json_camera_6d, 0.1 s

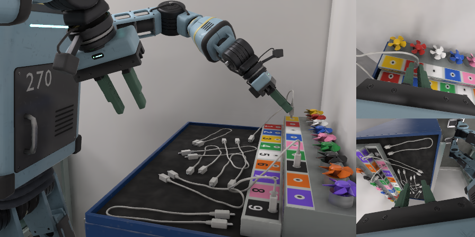R -83 -27 579, 32 75 58, -95 22 24, 30. L 313 -32 971, 68 74 -3, -29 22 -93, 11. Base. Camera 310, 0 -97 -24
{"right": {"position": [-0.083, -0.027, 0.579], "rotation": [-0.051, 0.620, -0.783, -0.947, 0.220, 0.235], "gripper": 0.030}, "left": {"position": [0.313, -0.032, 0.971], "rotation": [0.676, -0.639, -0.367, -0.292, 0.225, -0.930], "gripper": 0.011}, "base": [0.000, 0.000, 0.000]}

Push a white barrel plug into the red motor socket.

{"right": {"position": [-0.083, -0.027, 0.579], "rotation": [-0.051, 0.619, -0.783, -0.947, 0.219, 0.235], "gripper": 0.030}, "left": {"position": [0.316, -0.027, 0.971], "rotation": [0.683, -0.633, -0.365, -0.292, 0.222, -0.930], "gripper": 0.000}, "base": [0.000, 0.000, 0.000]}
